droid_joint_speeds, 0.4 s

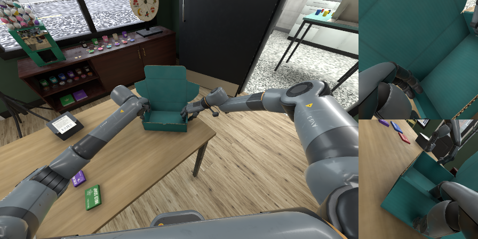R joints 75 47 -117 64 3 38 70, 616 -117 36, 2 13 -99, 20 97 14, 4, tips 17 51 121, 26 71 124, 6 73 123, -15 73 121. L joints 33 35 -38 97 31 -70 29, 630 131 98, -5 3 -100, -95 29 6, 45, tips 17 -16 123, 26 -77 124, 6 -79 124, -15 -78 121. Torso joints 692. Base. Head -6 50. Camera 123 -9 642, 64 -6 -77, -10 -100 0

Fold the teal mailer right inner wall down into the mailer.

[0.00, 0.03, 0.01, 0.04, -0.01, -0.02, -0.01, 1.00, 0.000, 0.000, 0.000, 0.002, 0.000, 0.002, 0.000, 0.000, 0.000, 0.000, 0.000, 0.000, 0.04, 0.03, 0.05, 0.12, 0.04, -0.14, 0.02, 0.05, 0.000, 0.049, 0.000, 0.004, -0.048, 0.000, 0.000, -0.065, -0.009, -0.003, -0.047, 0.000, 0.000, 0.000, 0.000, 0.002, 0.00, 0.00]
